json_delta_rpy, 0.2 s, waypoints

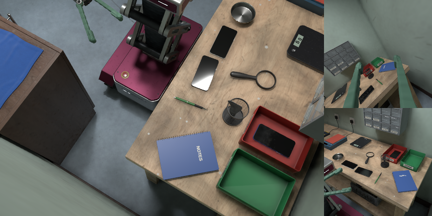R 436 55 316, 41 91 -7, 86 -41 -31, 96. Camera 840 488 1180, -29 -16 -94, -50 86 1

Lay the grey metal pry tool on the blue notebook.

{"arm": {"position": {"x": 0.4, "y": 0.6, "z": 0.7}, "grip": 0.58}}
